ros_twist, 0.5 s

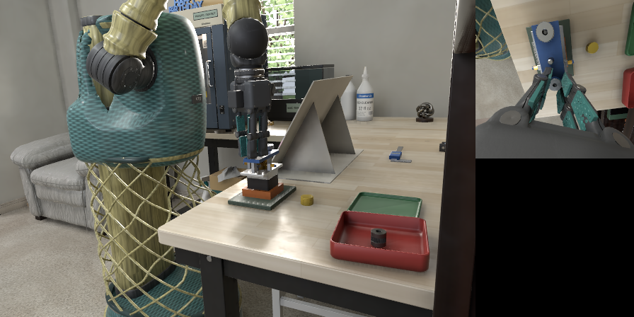R 557 -318 890, 0 0 -100, 88 -48 0, 20. Camera 902 -1020 1054, -47 85 -23, 88 47 -6

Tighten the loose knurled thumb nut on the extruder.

twist: {linear: {x: -0.001, y: -0.001, z: 0.000}, angular: {x: 0.00, y: 0.00, z: -1.45}}
gripper: {position: 0.000}
